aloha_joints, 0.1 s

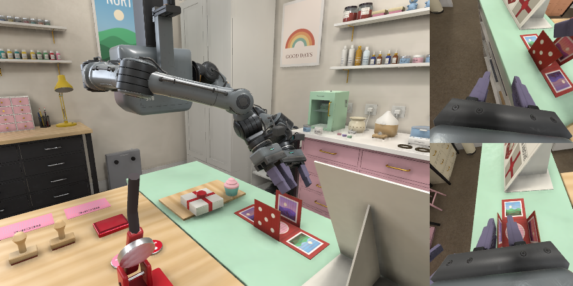R joints 89 2 -105 70 -53 -33 -35, 674 51 116, 68 7 -73, 12 -99 1, 26. L joints 25 44 -34 101 -37 -33 -116, 611 212 58, 70 -32 -64, -42 -91 0, 48. Torso joints 378. Base. Camera 1048 -489 407, -76 59 -25, 62 79 -2
[0.445, 0.774, -0.592, 1.770, -0.643, -0.578, -2.019, 0.51, 1.560, 0.041, -1.837, 1.220, -0.924, -0.580, -0.606, 0.28, 0.378, 0.000, 0.000, 0.000]

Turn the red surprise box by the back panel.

[0.445, 0.772, -0.593, 1.769, -0.644, -0.578, -2.020, 0.51, 1.536, -0.023, -1.817, 1.152, -0.980, -0.645, -0.514, 0.28, 0.378, 0.000, 0.000, 0.000]
